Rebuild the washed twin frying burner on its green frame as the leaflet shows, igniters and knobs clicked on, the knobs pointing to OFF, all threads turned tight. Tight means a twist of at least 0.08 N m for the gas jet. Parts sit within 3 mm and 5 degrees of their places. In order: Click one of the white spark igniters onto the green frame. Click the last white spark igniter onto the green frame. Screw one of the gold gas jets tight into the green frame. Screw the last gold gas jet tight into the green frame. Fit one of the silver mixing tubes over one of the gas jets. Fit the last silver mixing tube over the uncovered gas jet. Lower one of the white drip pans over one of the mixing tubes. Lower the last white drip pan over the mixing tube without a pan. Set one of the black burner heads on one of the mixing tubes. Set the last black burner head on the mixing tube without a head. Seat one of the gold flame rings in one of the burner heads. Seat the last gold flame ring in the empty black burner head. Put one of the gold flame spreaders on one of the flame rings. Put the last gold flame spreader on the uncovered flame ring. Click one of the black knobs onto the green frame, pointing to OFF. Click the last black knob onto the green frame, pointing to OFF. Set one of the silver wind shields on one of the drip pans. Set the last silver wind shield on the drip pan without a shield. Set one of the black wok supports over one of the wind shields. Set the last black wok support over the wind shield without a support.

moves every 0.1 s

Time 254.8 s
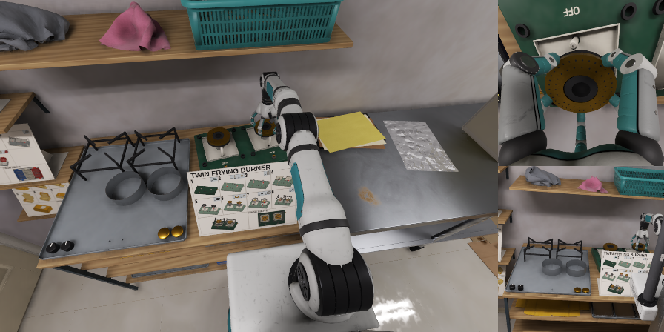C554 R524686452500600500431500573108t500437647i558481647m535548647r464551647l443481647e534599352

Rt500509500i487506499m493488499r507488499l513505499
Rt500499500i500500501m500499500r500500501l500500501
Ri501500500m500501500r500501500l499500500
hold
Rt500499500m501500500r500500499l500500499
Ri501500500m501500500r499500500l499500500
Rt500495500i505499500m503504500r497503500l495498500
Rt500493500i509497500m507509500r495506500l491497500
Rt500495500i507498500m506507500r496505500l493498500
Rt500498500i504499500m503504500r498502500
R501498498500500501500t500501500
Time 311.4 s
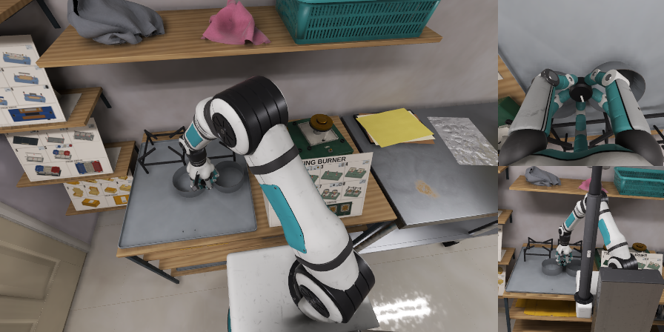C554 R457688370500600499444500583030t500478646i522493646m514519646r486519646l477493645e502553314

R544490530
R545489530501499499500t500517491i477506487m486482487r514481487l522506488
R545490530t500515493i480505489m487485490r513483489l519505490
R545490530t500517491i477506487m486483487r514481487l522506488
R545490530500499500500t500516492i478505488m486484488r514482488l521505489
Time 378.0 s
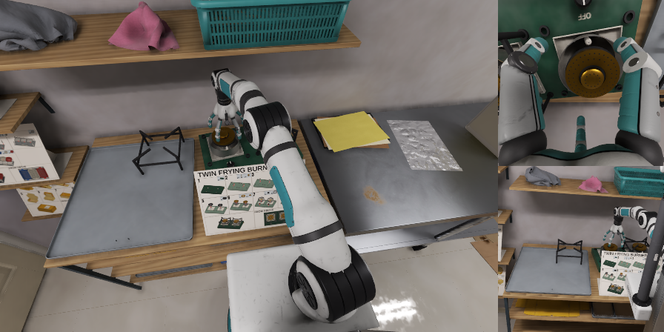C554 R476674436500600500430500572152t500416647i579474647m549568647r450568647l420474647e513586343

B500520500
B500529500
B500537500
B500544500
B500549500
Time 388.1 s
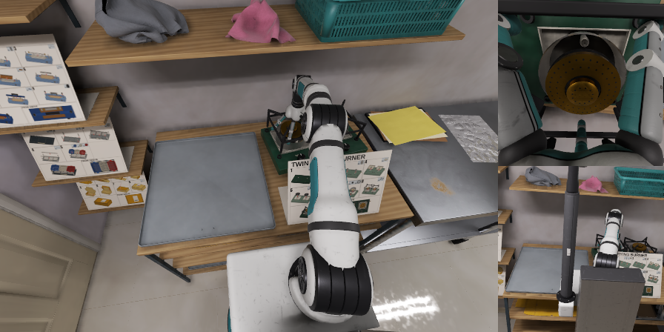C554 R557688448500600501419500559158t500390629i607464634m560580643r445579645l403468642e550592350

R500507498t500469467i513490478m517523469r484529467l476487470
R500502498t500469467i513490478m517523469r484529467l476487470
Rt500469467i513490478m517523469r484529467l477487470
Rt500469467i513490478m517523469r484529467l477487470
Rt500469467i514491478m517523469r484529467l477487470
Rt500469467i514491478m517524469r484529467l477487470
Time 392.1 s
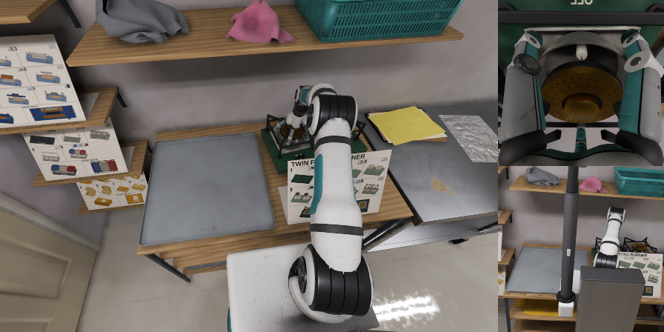C554 R558692447496599515421488561158t500408646i589471645m554574646r448571647l413472646e551583348

R500495498r503495502
R500496498501500501500t500504501i495502502m496494502r503495501l507502502
R501495499502500501500t500503502i496501502m497496502r502497501
R501494498t500499500i499501500m501502499r497504498l497499499
R501493496t500501500i498501500m501502499r498503498l498499499
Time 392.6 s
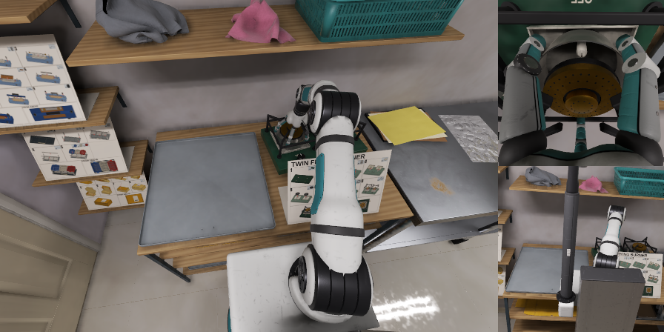C554 R558690446495598517422486560156t500412647i583473647m550569648r450568648l419474648e551579346

R501493496t500504501i493502502m498497500r501498500l503501501
R501493497t500501500i499500500m501501499r499501499l499500499
R501491497t500501500i499500500m501501500r500501500l499500500
R501487496t500503501i496501501m499498501r502497501l503501501
R501485496499500500500t500501499i500500499m500500499r500500499l500500499
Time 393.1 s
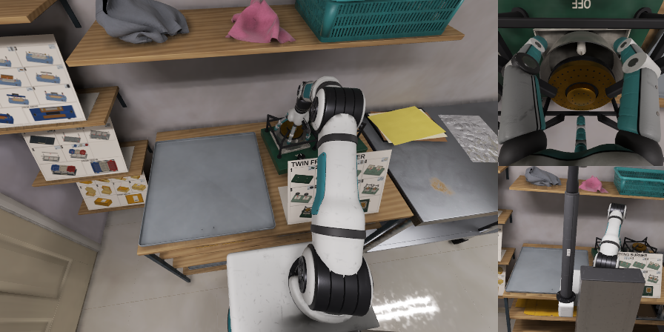C554 R558685445495598517422486560152t500415648i579474648m550568648r451567648l420474648e552576345

R501485496t500501500i499501500m499499500r501499500l501500500
R501484496498500499500t500498499i503499499m502503499r498503499l496499499
R501481496496500499500t500500499i501500499m501501499r499501499l498499499
R501479497496500499500t500504501i495501501m497496501r503496501l505502501
R501480497496500499500t500501499i501500499m500500499r500500499l500500499
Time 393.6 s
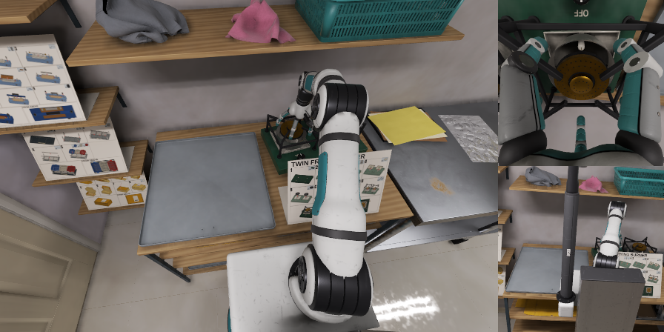C554 R558675443497599512421490561150t500417647i578475647m549567648r452567647l421474648e551572343

R500486498497500499500m500500499l500500499
R500494499t500498499i503499499
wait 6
R500499499
hold
hold
R496491496499500500500
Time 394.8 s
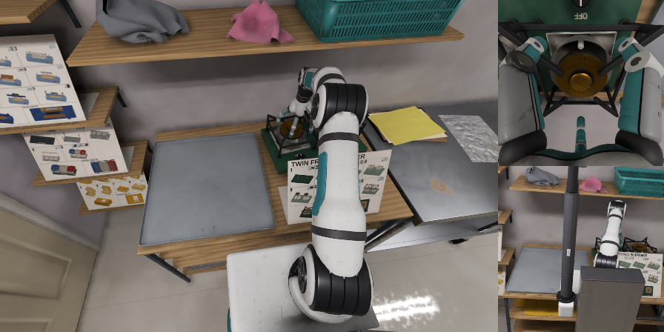C554 R558673443497599510421492561153t500415646i580474646m549568646r450568646l420474646e551572343

R490485492498501500500i501500500m501501500l499500500
R480486485497501499500t500496500i504499500m503504500r498503500l496499500
R470491479496501499500t500493499i507497499m505506499r496506499l493498499
R462495474496502499500t500490497i509497497m506508497r494508497l491497497
R457498470496502499500t500489495i510497495m506508495r494509495l490497495
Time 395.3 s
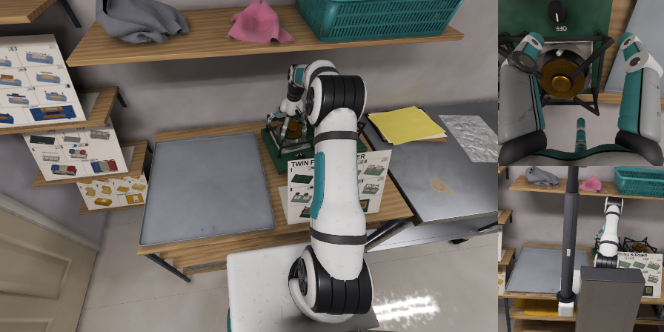C554 R545668434499600504423497564158t500409645i587472646m554574645r446574645l413472645e544564338

R455499469496502499500t500489493i511497493m506509493r493509493l489496493
R455499469497503500500t500488492i512496492m507510492r493510492l488496492
R456499469498503500500t500489492i512496492m507510492r493510492l488496492
R457499469499502500500t500489491i512496492m508511492r492511492l488496492
R456500469500502500500t500489490i513496491m508511491r492511491l487496491
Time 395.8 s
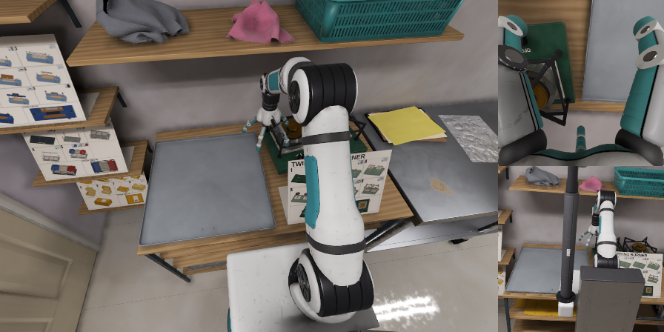C554 R520668418501600500426500567158t500391634i603467635m564588635r436588635l397467635e533554330

R456502469500502501500t500492493
R457506469500503501500
R459511470
R460513471499502501500
R463513473499502501500
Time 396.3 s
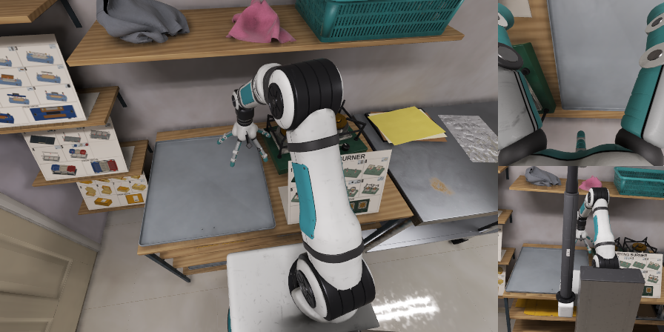C554 R496673401500600500429500571158t500383627i612464629m569595629r432594630l388464629e523550323

R471511478500502500500
R479508483
R486506488
R490503492500501501500
R496501496
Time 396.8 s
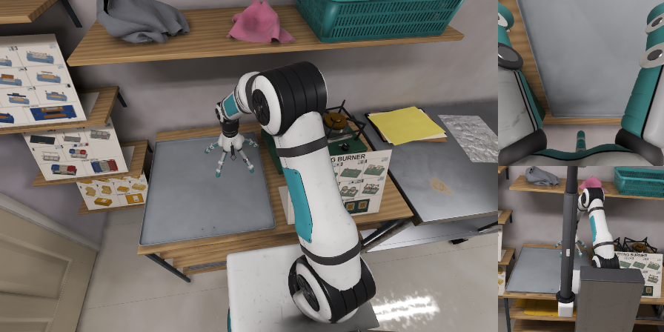C554 R484677393500600500431500572158t500383627i612464629m569595629r432594630l388464629e518550321

R500500498
hold
hold
R501498499
hold
hold
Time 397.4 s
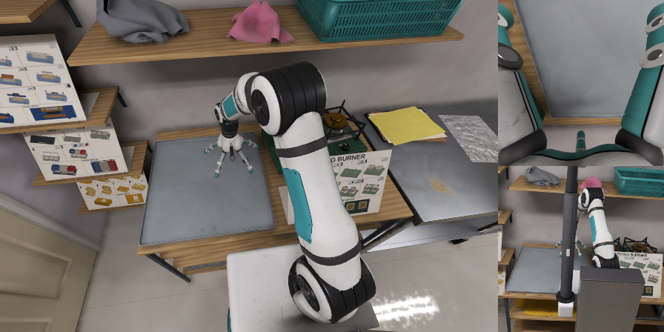C554 R483677393500600500431500573158t500383627i612464629m569595629r432594630l388464629e517550321

hold
R502498499
hold
hold
hold
hold
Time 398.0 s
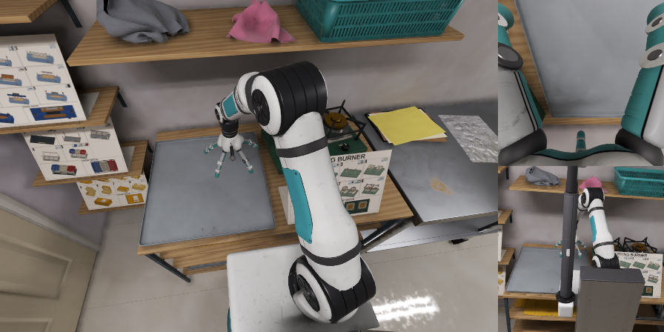C554 R484677393500600500431500573158t500383627i612464629m569595629r432594630l388464629e518550321

hold
hold
hold
hold
hold
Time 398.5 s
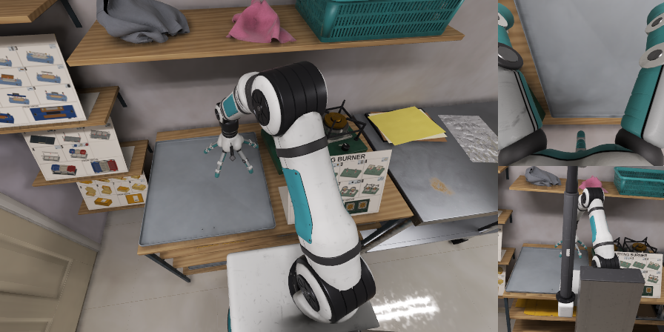C554 R484677393500600500431500573158t500383627i612464629m569595629r432594630l388464629e518550321

done
